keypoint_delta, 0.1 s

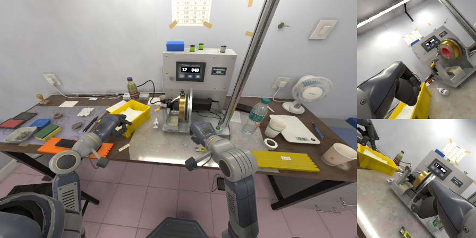R 60 400 323, -17 87 47, -29 -50 82, 0, tips 15 37 124, 16 57 125, 6 44 68, -10 42 60, -22 41 54. L -223 381 374, 33 65 69, -28 76 -58, 0, tips 24 -45 82, 17 -50 125, 6 -44 75, -10 -41 67, -22 -38 63. Base. Head 6 43. Camera 1291, 0 68 73, 100 0 0

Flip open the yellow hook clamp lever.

R500500500501503497499498504t500502499i500498499m500500500l501499500 L522493513502504495503505496t499501500i500501500m500500500r500500500l500499497 B500500500
